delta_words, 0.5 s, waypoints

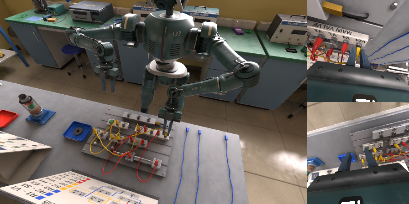R -239 533 574, -8 95 -29, 96 0 -26, 40. L 73 643 370, -18 76 -62, 96 1 -27, 13. Base. Camera 710, 1 74 67, 100 -1 0

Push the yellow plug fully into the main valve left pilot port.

R right 0 L down 11 away 1 tipright 1 close 13 B500500500
